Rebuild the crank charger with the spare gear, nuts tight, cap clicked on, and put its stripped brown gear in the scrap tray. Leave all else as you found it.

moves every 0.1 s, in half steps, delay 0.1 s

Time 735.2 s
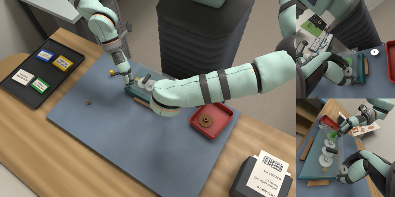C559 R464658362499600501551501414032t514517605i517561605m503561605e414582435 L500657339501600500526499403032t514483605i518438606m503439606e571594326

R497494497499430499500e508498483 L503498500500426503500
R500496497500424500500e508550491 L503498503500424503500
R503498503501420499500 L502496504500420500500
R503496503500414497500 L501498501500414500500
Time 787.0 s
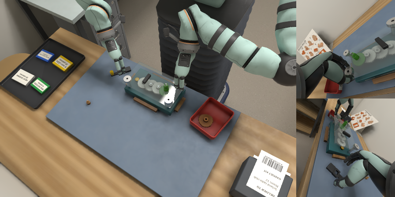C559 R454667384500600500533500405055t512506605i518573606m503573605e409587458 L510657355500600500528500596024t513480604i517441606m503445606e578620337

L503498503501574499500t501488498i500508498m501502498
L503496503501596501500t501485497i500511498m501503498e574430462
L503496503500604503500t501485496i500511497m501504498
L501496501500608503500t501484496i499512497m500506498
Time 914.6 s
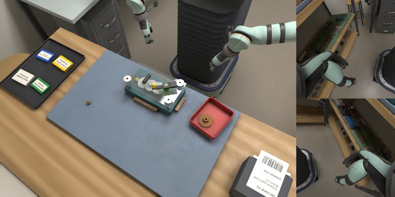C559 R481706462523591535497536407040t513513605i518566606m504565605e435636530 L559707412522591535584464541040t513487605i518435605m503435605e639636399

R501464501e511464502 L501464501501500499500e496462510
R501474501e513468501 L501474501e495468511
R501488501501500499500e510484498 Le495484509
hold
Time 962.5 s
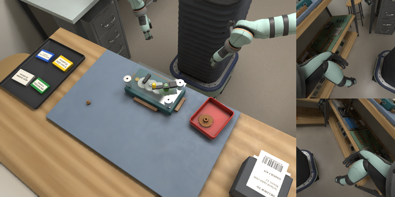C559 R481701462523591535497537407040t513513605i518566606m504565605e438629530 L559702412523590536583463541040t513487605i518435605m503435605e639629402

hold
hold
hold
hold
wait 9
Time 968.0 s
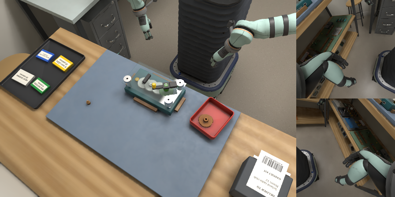C559 R481701462523591535497537407040t513513605i518566606m504565605e438629530 L559702412523590536583463541040t513487605i518435605m503435605e639629402

hold
hold
hold
hold
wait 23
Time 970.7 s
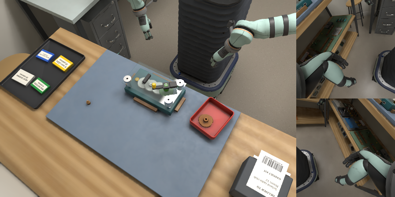C559 R481701462523591535497537407040t513513605i518566606m504565605e438629530 L559702412523590536583463541040t513487605i518435605m503435605e639629402

hold
hold
hold
hold
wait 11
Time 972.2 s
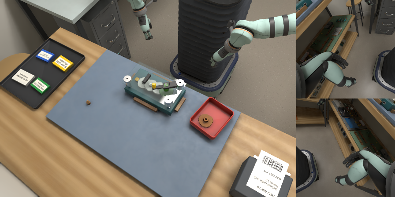C559 R481701462523591535497537407040t513513605i518566606m504565605e438629530 L559702412523590536583463541040t513487605i518435605m503435605e639629402

hold
hold
hold
hold
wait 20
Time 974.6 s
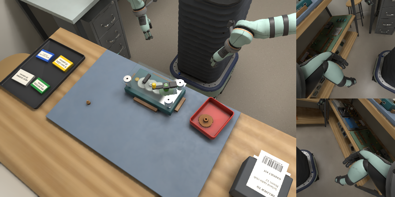C559 R481701462523591535497537407040t513513605i518566606m504565605e438629530 L559702412523590536583463541040t513487605i518435605m503435605e639629402

hold
hold
hold
hold
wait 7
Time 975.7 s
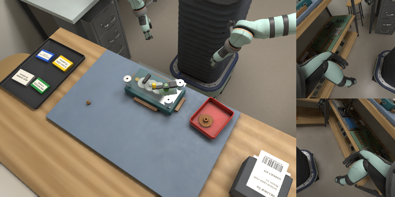C559 R481701462523591535497537407040t513513605i518566606m504565605e438629530 L559702412523590536583463541040t513487605i518435605m503435605e639629402

hold
hold
hold
hold
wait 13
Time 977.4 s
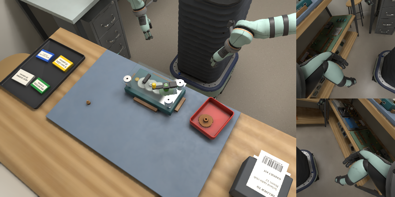C559 R481701462523591535497537407040t513513605i518566606m504565605e438629530 L559702412523590536583463541040t513487605i518435605m503435605e639629402

hold
hold
hold
hold
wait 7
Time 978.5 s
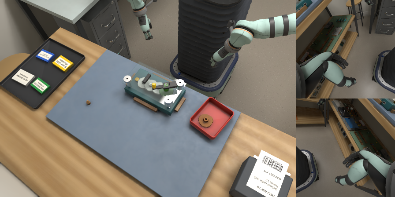C559 R481701462523591535497537407040t513513605i518566606m504565605e438629530 L559702412523590536583463541040t513487605i518435605m503435605e639629402

hold
hold
hold
hold
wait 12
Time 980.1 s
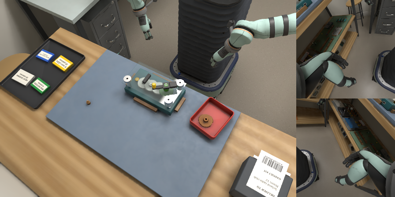C559 R481701462523591535497537407040t513513605i518566606m504565605e438629530 L559702412523590536583463541040t513487605i518435605m503435605e639629402

hold
hold
hold
hold
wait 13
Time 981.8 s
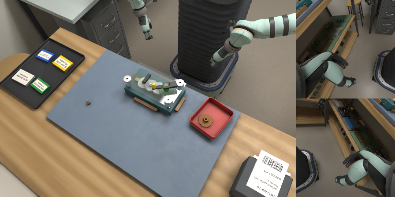C559 R481701462523591535497537407040t513513605i518566606m504565605e438629530 L559702412523590536583463541040t513487605i518435605m503435605e639629402

hold
hold
hold
hold
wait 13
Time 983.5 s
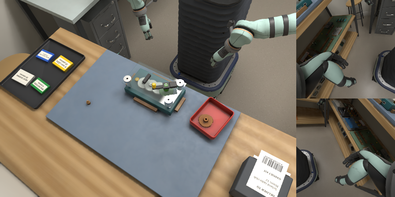C559 R481701462523591535497537407040t513513605i518566606m504565605e438629530 L559702412523590536583463541040t513487605i518435605m503435605e639629402

hold
hold
hold
hold
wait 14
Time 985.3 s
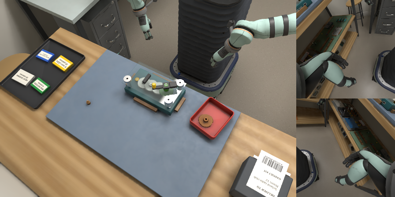C559 R481701462523591535497537407040t513513605i518566606m504565605e438629530 L559702412523590536583463541040t513487605i518435605m503435605e639629402

hold
hold
hold
hold
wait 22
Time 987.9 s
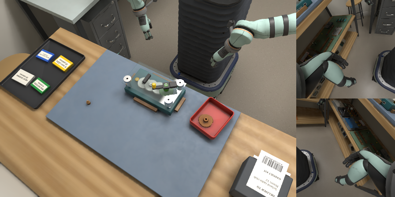C559 R481701462523591535497537407040t513513605i518566606m504565605e438629530 L559702412523590536583463541040t513487605i518435605m503435605e639629402

hold
hold
hold
hold
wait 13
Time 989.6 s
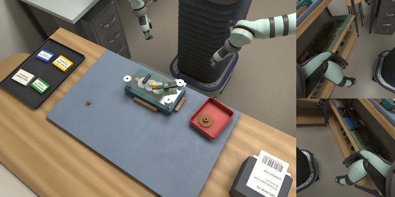C559 R481701462523591535497537407040t513513605i518566606m504565605e438629530 L559702412523590536583463541040t513487605i518435605m503435605e639629402

hold
hold
hold
hold
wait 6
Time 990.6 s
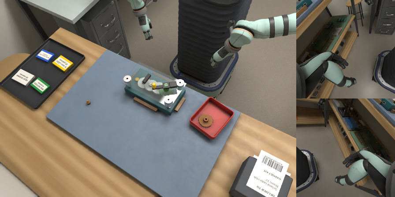C559 R481701462523591535497537407040t513513605i518566606m504565605e438629530 L559702412523590536583463541040t513487605i518435605m503435605e639629402

hold
hold
hold
hold
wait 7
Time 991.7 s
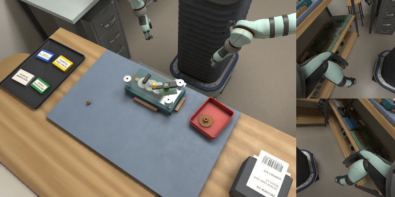C559 R481701462523591535497537407040t513513605i518566606m504565605e438629530 L559702412523590536583463541040t513487605i518435605m503435605e639629402

hold
hold
hold
hold
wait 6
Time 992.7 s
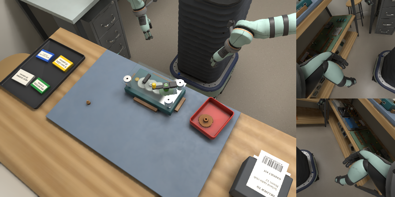C559 R481701462523591535497537407040t513513605i518566606m504565605e438629530 L559702412523590536583463541040t513487605i518435605m503435605e639629402

hold
hold
hold
hold
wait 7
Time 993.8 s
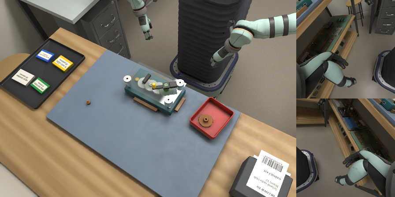C559 R481701462523591535497537407040t513513605i518566606m504565605e438629530 L559702412523590536583463541040t513487605i518435605m503435605e639629402

hold
hold
hold
hold
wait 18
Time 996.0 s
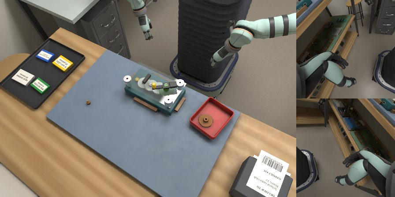C559 R481701462523591535497537407040t513513605i518566606m504565605e438629530 L559702412523590536583463541040t513487605i518435605m503435605e639629402

hold
hold
hold
hold
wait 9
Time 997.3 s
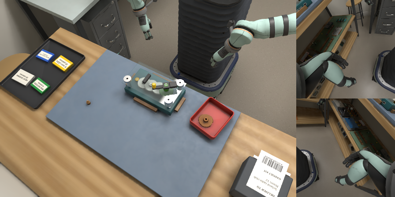C559 R481701462523591535497537407040t513513605i518566606m504565605e438629530 L559702412523590536583463541040t513487605i518435605m503435605e639629402

hold
hold
hold
hold
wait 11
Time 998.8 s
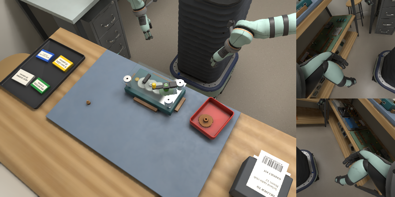C559 R481701462523591535497537407040t513513605i518566606m504565605e438629530 L559702412523590536583463541040t513487605i518435605m503435605e639629402

hold
hold
hold
hold
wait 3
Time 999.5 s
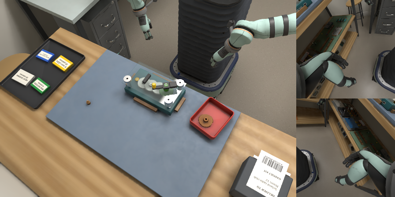C559 R481701462523591535497537407040t513513605i518566606m504565605e438629530 L559702412523590536583463541040t513487605i518435605m503435605e639629402

hold
hold
hold
hold
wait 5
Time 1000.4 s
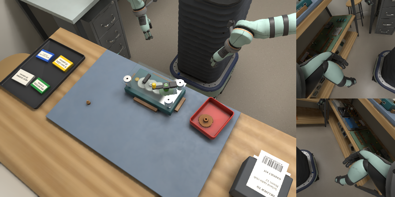C559 R481701462523591535497537407040t513513605i518566606m504565605e438629530 L559702412523590536583463541040t513487605i518435605m503435605e639629402

hold
hold
hold
hold
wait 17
